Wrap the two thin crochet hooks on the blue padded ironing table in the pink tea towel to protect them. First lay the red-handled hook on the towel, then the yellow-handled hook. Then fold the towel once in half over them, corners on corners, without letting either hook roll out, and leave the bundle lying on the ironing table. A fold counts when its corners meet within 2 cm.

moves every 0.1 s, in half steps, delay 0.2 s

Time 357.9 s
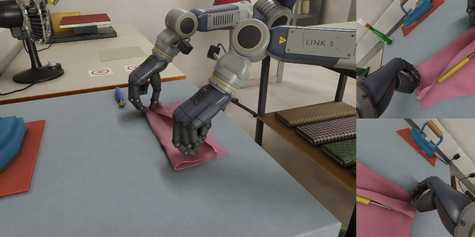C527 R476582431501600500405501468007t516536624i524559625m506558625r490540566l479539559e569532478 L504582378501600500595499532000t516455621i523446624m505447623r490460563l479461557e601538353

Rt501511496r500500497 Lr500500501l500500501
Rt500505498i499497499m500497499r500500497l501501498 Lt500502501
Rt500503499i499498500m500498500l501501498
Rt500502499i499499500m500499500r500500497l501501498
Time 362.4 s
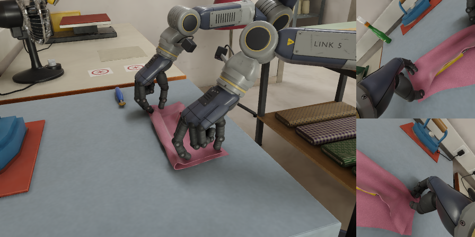C527 R481582433508600503406508468015t515532625i524562626m506562625r490541566l479539560e570532479 L509583379501600501595499532058t515491624i523416625m506419624r490460566l479461559e604539352

L508504500t500496500
L510500500t500497500i500501500m500497501
L508498500t500500501i500504501m500501501
L506500500500500500500i500505501m500503501
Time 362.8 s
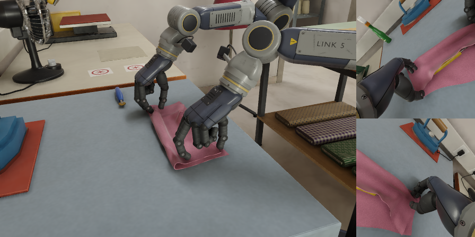C527 R481582433508600503406508468015t515532625i524562626m506562625r490541566l479539560e570532479 L510583380501600501595499532063t515490624i524410625m506413624r490460566l479461559e605539352

hold
Li500499500m500501500
L504500498t500494500i500501500m500503500
Lt500488499i499504500m500505499r500500497l500500498
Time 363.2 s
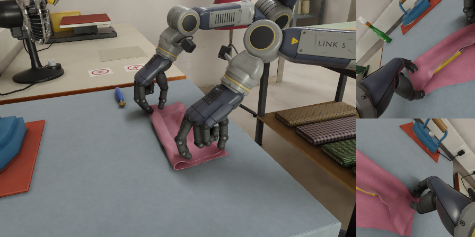C527 R481582433508600503406508468015t515532625i524562626m506562625r490541566l479539560e570532479 L511583380501600501595499532062t515491625i524415626m506413625r490460566l479461559e606539352

Lt501483498i499508500m500508499l501500497
Lt500505500i500501500m500501500r500500501l500500501
Li500498500m500498501l500500502
Ll500500502
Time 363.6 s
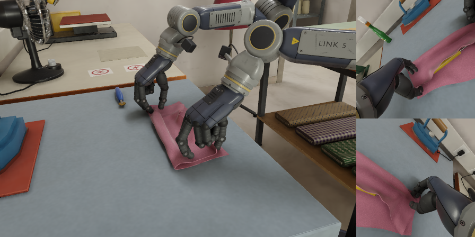C527 R481582433508600503406508468015t515532625i524562626m506562625r490541566l479539560e570532479 L511583380501600501595499532044t516478624i523418626m506419624r490460563l479461557e606539352

L502500500i500497500m500497501
hold
hold
R502492500500500496500t500498500i500503500m500503500 L500498498502500494500
R504482500502500490500t500499500i500501500m500501500 L502494500504498484500i500500499m500497501
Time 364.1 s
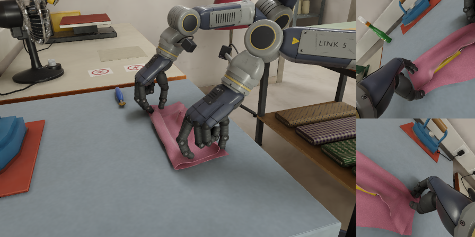C527 R481582433508600503406508468015t515532625i524562626m506562625r490541566l479539560e570532479 L511583380501600501595499532059t515490625i523415626m506417625r490460566l479461560e606539352

R508476500504498486500t500495500i500505500m500505500 L504492500507498476500i500501500m500497500
R514474502506498484500t500499500i500501500m500501500 L508492502509500474500
R528478505506500486500t500493500i500506500m500506500 L516494504508500480500
R540484507t500498500i500502500m500502500 L526496505m500501500
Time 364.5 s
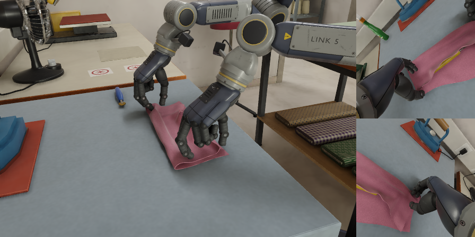C527 R482579433514599504406515468019t515530625i524564626m506564625r490541566l479539560e566530480 L511582380511599503594488533061t515490625i523415625m506414626r490460566l479461560e602538353

R550492511t500492500i500507500m500507500 L530498505m500502500
R554496513t500498500i500502500m500502500 L530498505
R552504511t500493500i500507500m500507500e552520495 L526500505m500502500
R546510511t500495500m500505500e550518491 L524500503m500502500
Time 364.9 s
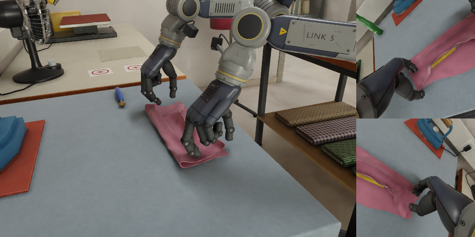C527 R490576435520598507407521469028t515525625i524569626m507569625r490541566l479539560e570532480 L516581381520598507592479532061t515491625i523416626m506413625r490460566l479461560e601538353

R536514509i500505500e544514487 L522500503
R526516505 L520500504
R518514502t500499500 L518500504
R512510500500500500500 L516500504m500501500
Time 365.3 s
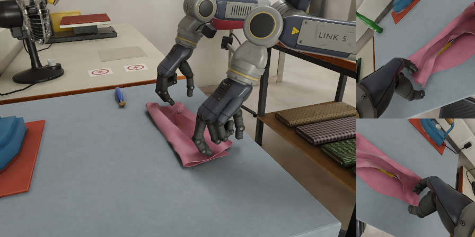C527 R499578437520598507407521468042t515518625i524575626m507576625r490541566l479539560e581536478 L521581382520598507592479532060t515491625i523416626m506415625r490460566l479461560e605539353

R506506500 L512498502
hold
L504500500
hold
